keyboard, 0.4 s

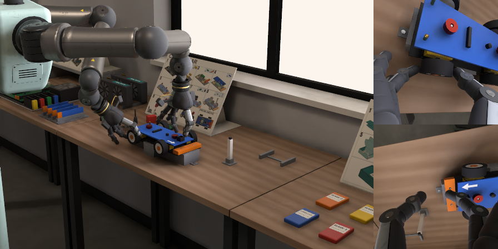R -21 695 1938, 0 100 0, -62 0 78, 32, tips 0 -25 145, 23 103 129, 0 24 147, -23 103 129. L -213 778 2119, 61 75 26, 70 -36 -62, 56, tips 0 38 144, 23 -78 145, 0 -35 146, -23 -78 145. Base. Camera 1623, 0 33 94, 100 0 0

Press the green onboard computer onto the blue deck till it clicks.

R> x1 L> a1 r27 z19 thumb 0 7 1 index 0 -20 -12 middle 0 -10 0 ring 0 -20 -11
